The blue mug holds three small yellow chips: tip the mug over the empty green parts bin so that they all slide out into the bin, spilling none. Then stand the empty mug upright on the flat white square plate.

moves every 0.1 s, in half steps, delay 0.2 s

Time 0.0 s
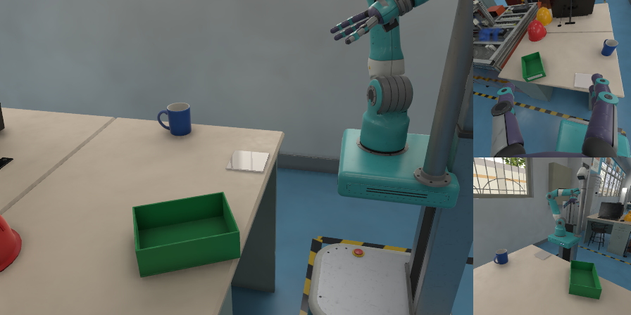C530 R559563496413550493499513599106t500437622i510562623m490562623e599547565

hold
R494504500
R486508501
R471516504500502497500
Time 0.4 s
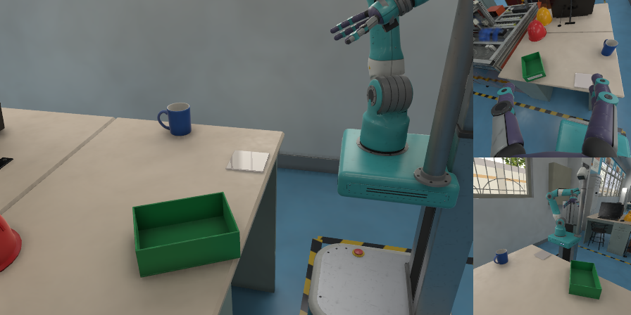C530 R559563496413550493499513599106t500437622i510562623m490562623e599547565

R456524505502504494500
R448530511504506493500
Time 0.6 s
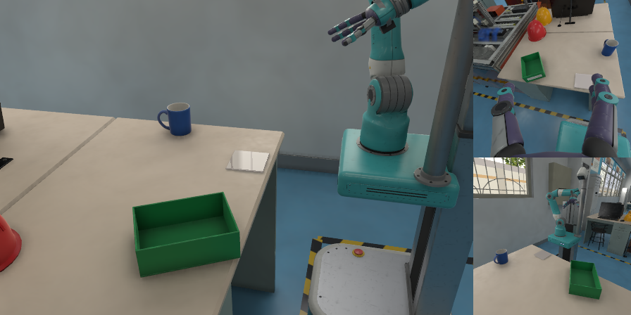C530 R557565496414550493499512599106t500437622i510562623m490562623e600547565

R443532517503508490500
R442532525503510487500
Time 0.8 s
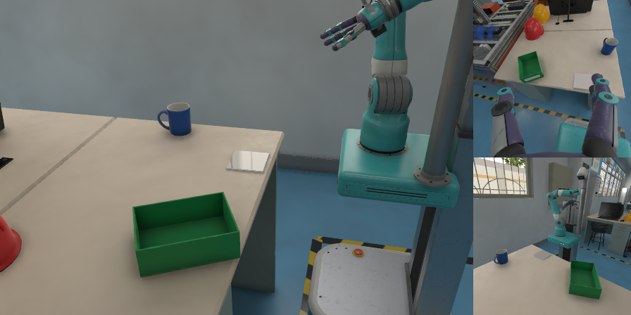C530 R551568497415552495501511599106t500437622i510562623m490562623e606547565

R441532529503510487500
R441532536503508487500
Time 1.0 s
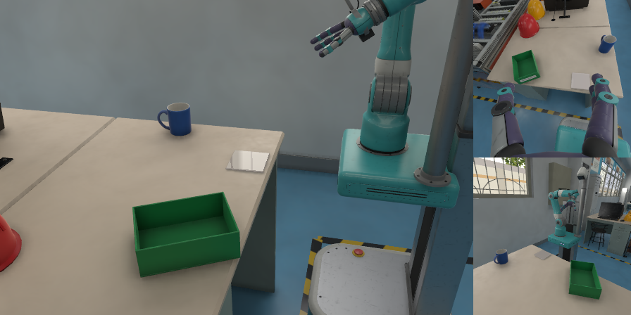C530 R545571499417556499505510599106t500437622i510562623m490562623e612547563

R441534542503508487500
R439534548503510487500
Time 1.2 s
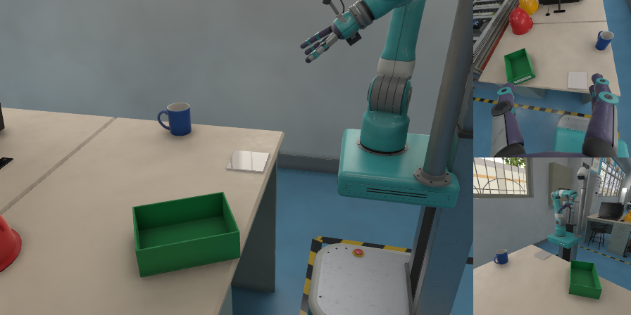C530 R539575503420560503509508599106t500437622i510562623m490562623e618546558

R435536555504510485500
R434538562504510485500
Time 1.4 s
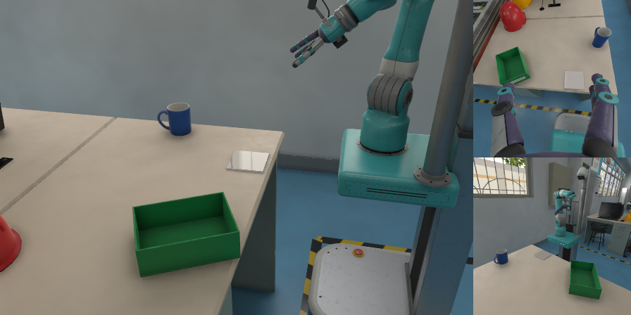C530 R533579507423564506513507599106t500437622i510562623m490562623e621545553

R430540570502512486500
R429542574502512486500
